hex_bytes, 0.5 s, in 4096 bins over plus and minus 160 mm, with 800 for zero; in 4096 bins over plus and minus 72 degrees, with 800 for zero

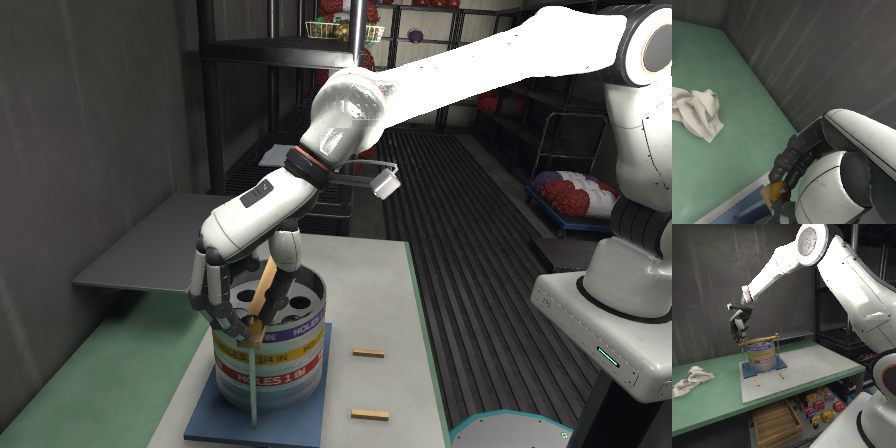R -87 341 421, 0 100 -2, -90 0 -43, 17, tips 14 47 175, 34 82 177, 8 88 178, -14 60 80, -31 59 72. Base. Camera 571, 3 43 90, 100 -6 0

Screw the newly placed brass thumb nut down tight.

8048008007F87F98D9FC181D8077F78008008007FD7F37F680280E7F8800800800800800800
